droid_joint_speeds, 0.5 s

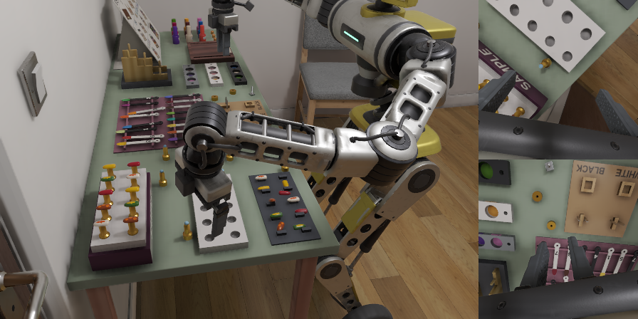R joints 105 79 -93 117 -82 99 -156, 360 -350 183, 1 0 -100, -26 97 0, 27. L joints 75 45 -60 65 86 -96 38, 553 315 128, 4 -25 -97, -36 90 -25, 110. Torso joints 366. Base. Camera 627 886 636, -21 -79 -57, -97 25 1

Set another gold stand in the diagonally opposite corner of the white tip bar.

[0.00, 0.00, 0.00, 0.00, 0.00, 0.00, 0.00, 0.75, 0.37, -0.36, -0.44, -0.20, -0.09, -0.12, -0.35, 0.00, 0.002, 0.000, 0.000, 0.000]
